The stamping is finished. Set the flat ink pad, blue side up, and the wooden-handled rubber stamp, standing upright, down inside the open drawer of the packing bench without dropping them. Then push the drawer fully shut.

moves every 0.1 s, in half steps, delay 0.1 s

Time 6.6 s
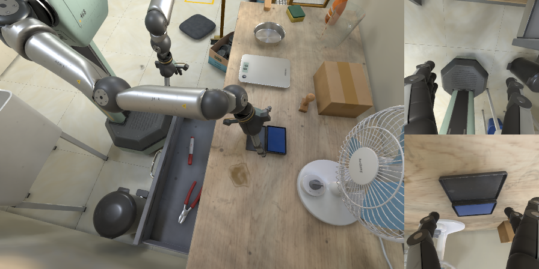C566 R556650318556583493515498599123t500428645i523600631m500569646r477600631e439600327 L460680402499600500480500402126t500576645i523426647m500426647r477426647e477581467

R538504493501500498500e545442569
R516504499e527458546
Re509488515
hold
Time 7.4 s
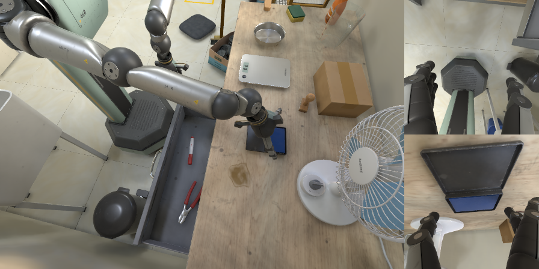C566 R564651316556583494515498599123t500428645i523600631m500569646r477600631e448589340 L460680402499600500480500402126t500576645i523426647m500426647r477426647e477581467

hold
R490504507498500499500
R487514514
R485522513500498500500
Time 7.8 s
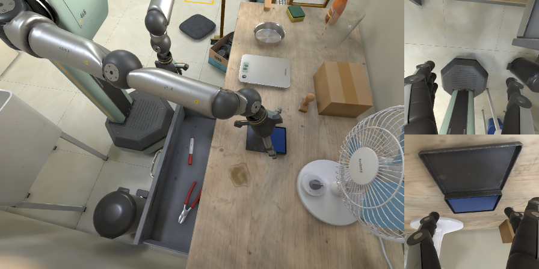C566 R564652317556582493515498599123t500428645i523600631m500569646r477600631e448590339 L460680402499600500480500402126t500576645i523426647m500426647r477426647e477581467

R490522508
R493518506
R494516504
hold
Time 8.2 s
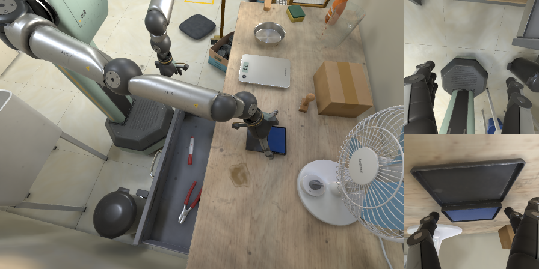C566 R563657318556582494514498599123t500428645i523600631m500569646r477600631e446595338 L460680402499600500480500402126t500576645i523426647m500426647r477426647e477581467

R496500505
hold
R494496504t500505500i500502498m500496500r500502498
Rt500508500m500493500
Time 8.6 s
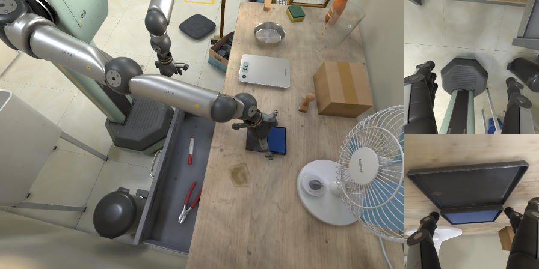C566 R563658318556582494514498599123t500428645i523600631m500569646r477600631e447595338 L460680402499600500480500402126t500576645i523426647m500426647r477426647e477581467

Rt500511500m500490500
Rt500503501m500495501
Rt500510502i500500499m500483502r500500499
Rt500519503i500498502m500468502r500497502
